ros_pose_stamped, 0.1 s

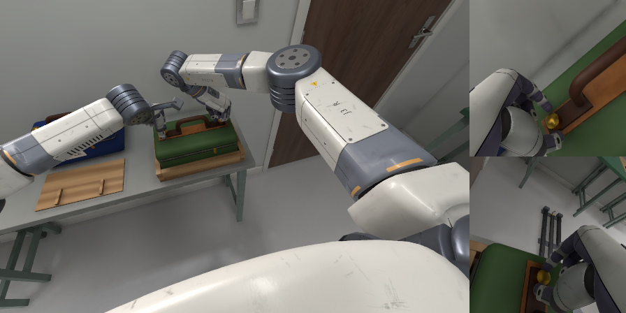R 627 -127 157, 0 0 -100, -29 -96 0, 8, tips 15 30 124, 15 62 126, 7 44 68, -10 40 60, -21 39 54. L 627 72 158, 1 -1 -100, -99 11 -1, 17, tips 15 -24 124, 16 -69 125, 6 -43 74, -10 -41 65, -22 -40 59. Base. Camera 120 -22 632, 56 -18 -81, -30 -95 0
right_pose: {position: {x: 0.6271, y: -0.1274, z: 0.1568}, orientation: {x: 0.989, y: -0.148, z: 0.000, w: 0.000}}
right_gripper: {position: 0.0077}
right_thumb: {thumb_x: 0.0147, thumb_y: 0.0305, thumb_z: 0.1241}
right_index: {index_x: 0.0153, index_y: 0.0622, index_z: 0.1258}
right_middle: {middle_x: 0.0065, middle_y: 0.0442, middle_z: 0.0675}
right_ring: {ring_x: -0.0097, ring_y: 0.0399, ring_z: 0.0602}
right_little: {little_x: -0.0210, little_y: 0.0392, little_z: 0.0542}
left_pose: {position: {x: 0.6269, y: 0.0724, z: 0.1584}, orientation: {x: -0.666, y: 0.746, z: -0.004, w: 0.001}}
left_gripper: {position: 0.0167}
left_thumb: {thumb_x: 0.0154, thumb_y: -0.0244, thumb_z: 0.1245}
left_index: {index_x: 0.0155, index_y: -0.0692, index_z: 0.1253}
left_middle: {middle_x: 0.0061, middle_y: -0.0430, middle_z: 0.0738}
left_ring: {ring_x: -0.0097, ring_y: -0.0406, ring_z: 0.0648}
left_little: {little_x: -0.0216, little_y: -0.0396, little_z: 0.0589}
base: {forward: 0.0000, left: 0.0000, turn_left: 0.000}

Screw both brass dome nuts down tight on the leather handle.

right_pose: {position: {x: 0.6266, y: -0.1272, z: 0.1570}, orientation: {x: 0.978, y: -0.208, z: 0.001, w: 0.000}}
right_gripper: {position: 0.0000}
right_thumb: {thumb_x: 0.0153, thumb_y: 0.0344, thumb_z: 0.1226}
right_index: {index_x: 0.0159, index_y: 0.0567, index_z: 0.1238}
right_middle: {middle_x: 0.0065, middle_y: 0.0441, middle_z: 0.0663}
right_ring: {ring_x: -0.0098, ring_y: 0.0401, ring_z: 0.0599}
right_little: {little_x: -0.0207, little_y: 0.0392, little_z: 0.0534}
left_pose: {position: {x: 0.6279, y: 0.0727, z: 0.1580}, orientation: {x: -0.708, y: 0.706, z: -0.004, w: 0.001}}
left_gripper: {position: 0.0105}
left_thumb: {thumb_x: 0.0154, thumb_y: -0.0294, thumb_z: 0.1245}
left_index: {index_x: 0.0155, index_y: -0.0652, index_z: 0.1253}
left_middle: {middle_x: 0.0060, middle_y: -0.0432, middle_z: 0.0741}
left_ring: {ring_x: -0.0098, ring_y: -0.0406, ring_z: 0.0656}
left_little: {little_x: -0.0213, little_y: -0.0395, little_z: 0.0586}
base: {forward: 0.0000, left: -0.0001, turn_left: 0.000}
